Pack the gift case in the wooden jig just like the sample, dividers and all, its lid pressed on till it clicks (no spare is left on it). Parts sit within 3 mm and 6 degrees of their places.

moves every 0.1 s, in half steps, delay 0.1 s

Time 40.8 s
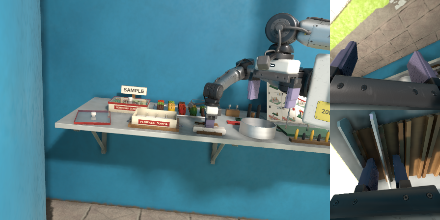C514 R560598564500600501504499600030e612528622 L571534423500600500435500576094e642498384

hold
hold
hold
hold
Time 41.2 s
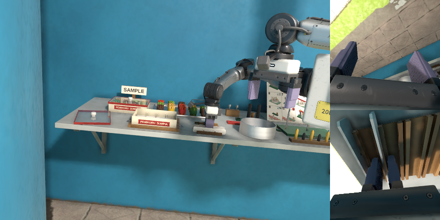C514 R560598564500600501504499600005e612528622 L571534423500600500435500576094e642498384

hold
R500496500
R500478500
R500456500
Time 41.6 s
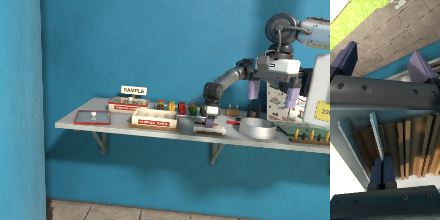C514 R560596564500600500504500600002e613527622 L571534423500600500435500576094e642498384

R500442500500512500500
R498438501500526500500e517502505
R484444504498534499500e504510499
R467454505498536499500
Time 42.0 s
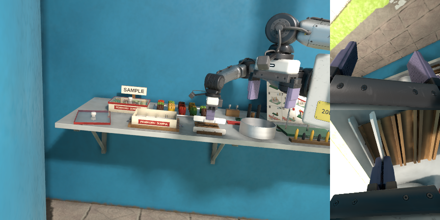C514 R559584564500600500519500598002e615527623 L571534423500600500435500576094e642499384

R450474508500538500500
R440490512502538501500
R438500513500538500500
R438502513499538502500
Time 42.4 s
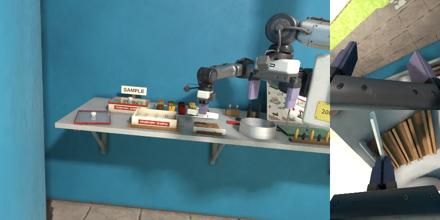C514 R548581566501600500545500589002e608527621 L571534423500600500435500576094e642499384

R436500513499538502500
R435500515500538500500e460508488
R436500513500538500500
R436500513500538500500
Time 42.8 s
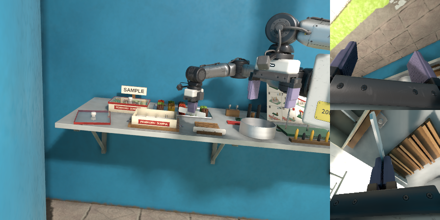C514 R535581569500600499567500574002e600528618 L571534423500600500435500576094e642498384

R438500513502538501500
R437500515501538502500
R438500513499538502500
R436500513500538500500
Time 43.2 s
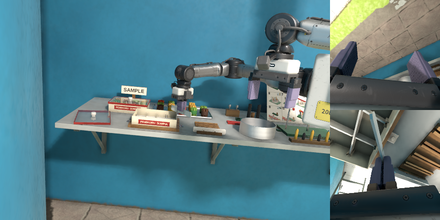C514 R522581572500600499585500553002e592528614 L571534423500600500435500576094e642498384

R436500513500538500500
R436500513500538500500
R438500513499538502500
R438500513501538502500
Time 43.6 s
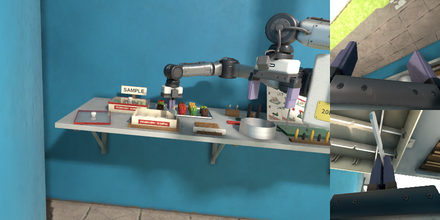C514 R509581575500600499596500528002e583528609 L571534423500600500435500576094e642498384

R438500513502538501500
R438502511500536500500
R451510511500532500500
R467518507499526502500
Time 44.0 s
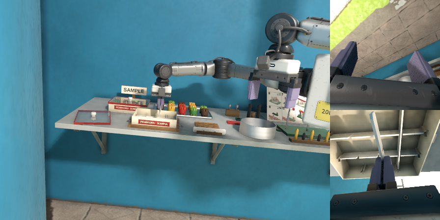C514 R496582577500600499600500502002e574529603 L571534423500600500435500576094e642498384

R484516504499516502500
hold
hold
hold
